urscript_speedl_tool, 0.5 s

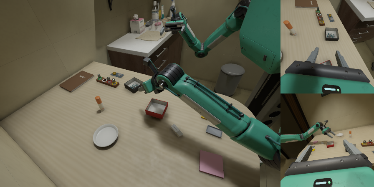R 155 282 828, -36 7 -93, -93 8 36, 110. L -15 408 502, -42 66 62, 82 -1 57, 59. Camera 543, -7 67 74, 99 11 0

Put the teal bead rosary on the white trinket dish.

speedl(in_tool([0.000, 0.000, -0.002, 0.00, 0.00, 0.00]), a=5) # right
rq_move(0) # right
speedl(in_tool([0.100, 0.022, 0.194, 0.04, -0.65, -0.05]), a=5) # left
rq_move(148) # left
